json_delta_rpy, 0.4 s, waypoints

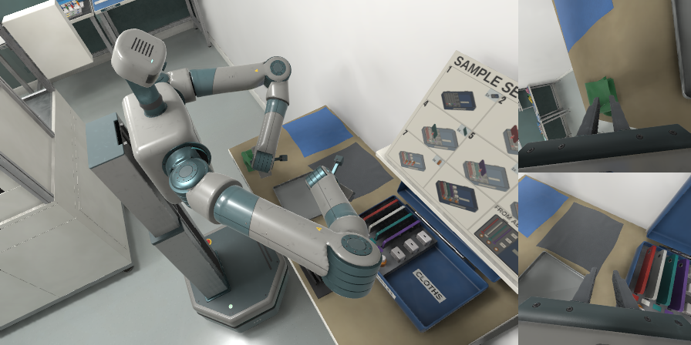R 522 -271 109, 47 18 -86, 35 -94 0, 38. L 332 96 55, 12 68 -72, -12 -71 -69, 23. Base. Camera 135 -803 1078, 12 63 -77, 90 -40 -18

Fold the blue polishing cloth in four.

{"right": {"position": {"x": 0.2, "y": 0.5, "z": 0.2}, "rotation": {"roll": -0.1, "pitch": 0.0, "yaw": 0.0}}, "left": {"position": {"x": -0.9, "y": -5.4, "z": 5.4}, "rotation": {"roll": -0.4, "pitch": 0.4, "yaw": 0.0}}}
